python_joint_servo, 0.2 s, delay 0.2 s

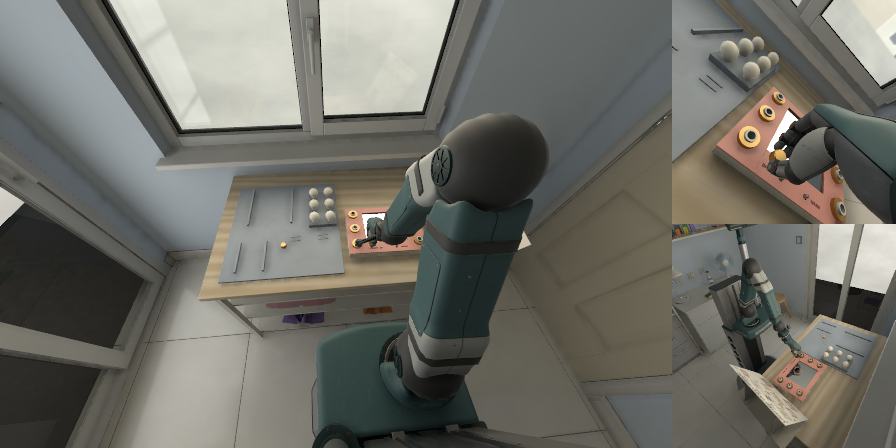R joints 2 17 144 -17 0, 460 -1 848, -1 0 -100, 100 -4 -1, 14, tips 15 31 124, 21 60 125, 4 60 125. Torso joints 583. Base. Head -5 52. Camera 15 166 1528, 61 -6 -79, -9 -100 0
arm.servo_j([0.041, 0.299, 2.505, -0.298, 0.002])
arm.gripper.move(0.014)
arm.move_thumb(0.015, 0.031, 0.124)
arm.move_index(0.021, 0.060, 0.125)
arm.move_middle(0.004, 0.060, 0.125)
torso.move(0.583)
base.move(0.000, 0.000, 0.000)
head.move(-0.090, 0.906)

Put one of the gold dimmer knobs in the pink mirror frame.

arm.servo_j([0.168, 0.358, 2.499, -0.359, -0.011])
arm.gripper.move(0.000)
arm.move_thumb(0.016, 0.044, 0.120)
arm.move_index(0.020, 0.051, 0.122)
arm.move_middle(0.004, 0.055, 0.123)
base.move(0.000, 0.000, -0.001)
